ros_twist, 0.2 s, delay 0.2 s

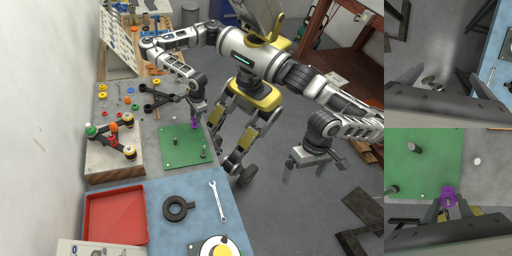R 304 -55 84, 0 0 -100, -26 -96 0, 41. L 303 434 208, 13 22 -97, 87 -50 0, 110. Base. Camera 793 411 836, -45 -44 -78, -73 68 3

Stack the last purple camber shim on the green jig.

right_twist: {linear: {x: 0.000, y: 0.000, z: -0.063}, angular: {x: 0.00, y: 0.00, z: 0.00}}
right_gripper: {position: 0.031}
left_twist: {linear: {x: 0.000, y: 0.000, z: 0.000}, angular: {x: 0.00, y: 0.00, z: 0.00}}
left_gripper: {position: 0.110}
cmd_vel: {linear: {x: 0.000, y: 0.000}, angular: {z: 0.00}}
